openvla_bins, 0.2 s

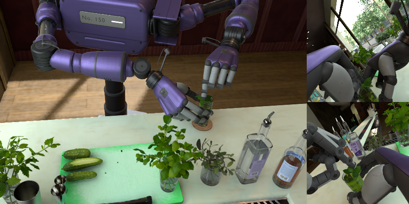R 232 25 1365, 85 33 42, 12 65 -75, 69, tips 26 34 218, 42 129 219, 11 130 219, -17 71 115, -37 68 104. L 229 -32 1301, -27 95 13, 32 -4 95, 0, tips 37 -77 141, 30 -84 218, 11 -76 130, -17 -70 116, -39 -68 104. Camera 987, 4 -77 -64

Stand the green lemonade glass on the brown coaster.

127 127 127 128 128 128 134 128 123 128 128 133 128 128 133 128 128 128 128 128 128 128 128 128 128 128 128 128 0 128 128 128 128 128 128 128 128 128 128 128 128 128 128 128
